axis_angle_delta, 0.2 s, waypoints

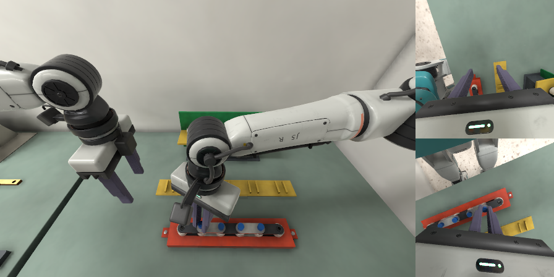R 289 40 73, -11 5 -99, 41 91 0, 15. L 340 220 143, 0 0 -100, 99 11 0, 70. Base. Camera 153 9 488, 73 8 -68, 11 -99 0

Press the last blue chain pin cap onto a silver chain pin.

right position: 0.0 0.0 -0.6; rotation: 0.49 -0.86 -0.13 0.1; gripper: 0.0
base: 0.0 0.0 0.0
